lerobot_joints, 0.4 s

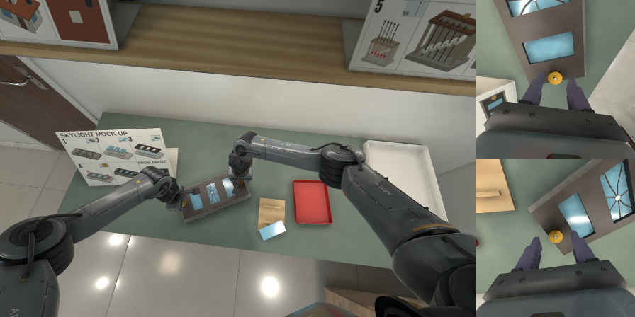R joints 50 19 -83 62 -64 -29 145, 468 -128 100, 0 0 -100, 36 93 0, 58. L joints 67 18 -118 69 -51 -8 -148, 462 143 100, -1 0 -100, -93 36 1, 46. Torso joints 668. Base. Camera 215 -21 977, 37 -14 -92, -36 -93 0
{"right_j1.pos": 50.0, "right_j2.pos": 19.0, "right_j3.pos": -82.7, "right_j4.pos": 61.8, "right_j5.pos": -64.2, "right_j6.pos": -28.9, "right_j7.pos": 144.9, "right_grip.pos": 62, "left_j1.pos": 67.4, "left_j2.pos": 17.6, "left_j3.pos": -117.9, "left_j4.pos": 68.8, "left_j5.pos": -50.6, "left_j6.pos": -8.3, "left_j7.pos": -147.7, "left_grip.pos": 49, "t1.pos": 667.9, "forward.pos": 0.0, "left.pos": 0.0, "turn_left.pos": 0.0}

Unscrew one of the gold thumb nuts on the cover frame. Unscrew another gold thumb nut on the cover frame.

{"right_j1.pos": 48.7, "right_j2.pos": 17.0, "right_j3.pos": -83.6, "right_j4.pos": 56.8, "right_j5.pos": -60.7, "right_j6.pos": -28.0, "right_j7.pos": 141.5, "right_grip.pos": 49, "left_j1.pos": 64.9, "left_j2.pos": 15.5, "left_j3.pos": -118.8, "left_j4.pos": 63.9, "left_j5.pos": -48.3, "left_j6.pos": -7.5, "left_j7.pos": -149.4, "left_grip.pos": 49, "t1.pos": 668.0, "forward.pos": 0.1, "left.pos": 0.2, "turn_left.pos": 0.0}
